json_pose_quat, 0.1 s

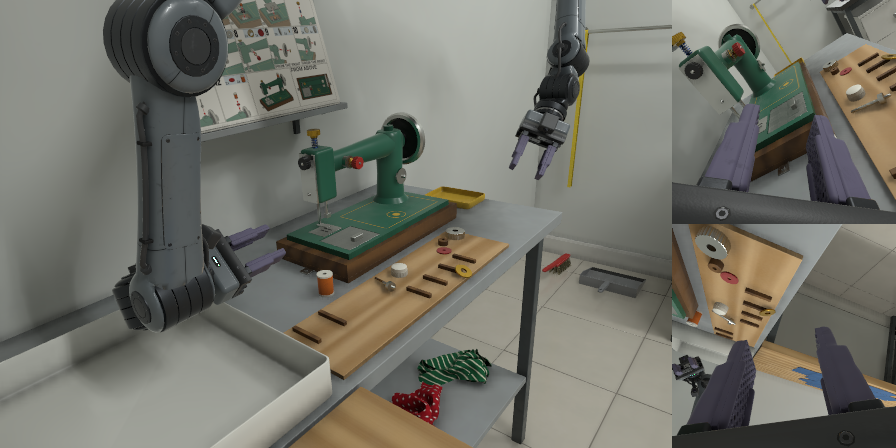R -25 -251 157, -1 72 -69, -84 -38 -38, 47. L 153 327 145, 1 -100 0, -72 -1 -69, 38. Base. Camera -427 745 449, 66 -66 -36, -72 -69 -7
{"right": {"position": [-0.025, -0.251, 0.157], "rotation": [0.342, -0.808, 0.440, 0.192], "gripper": 0.047}, "left": {"position": [0.153, 0.327, 0.145], "rotation": [0.275, 0.282, -0.649, 0.651], "gripper": 0.038}, "base": [0.000, 0.000, 0.000]}

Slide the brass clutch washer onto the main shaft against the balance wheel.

{"right": {"position": [-0.029, -0.211, 0.146], "rotation": [0.289, -0.849, 0.416, 0.150]}, "left": {"position": [0.153, 0.328, 0.145]}}
